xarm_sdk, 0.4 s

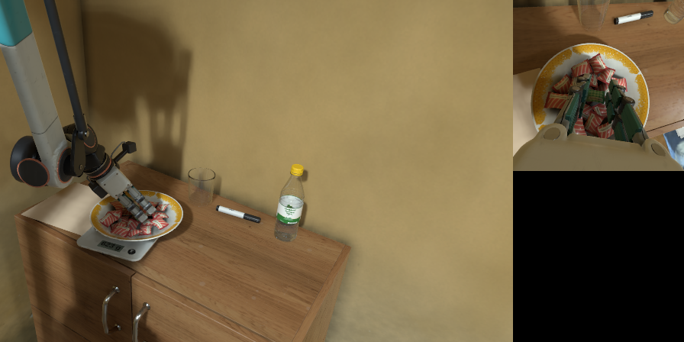R 590 -340 75, 21 -53 -82, -93 -37 0, 36. Camera -305 -297 659, 83 -32 -46, -30 -95 12
arm.set_servo_cartesian([589.7, -339.9, 75.0, -179.9, -35.1, -68.6])
arm.set_gripper_position(252)

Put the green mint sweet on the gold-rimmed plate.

arm.set_servo_cartesian([590.0, -339.8, 74.3, -179.9, -35.0, -68.6])
arm.set_gripper_position(352)
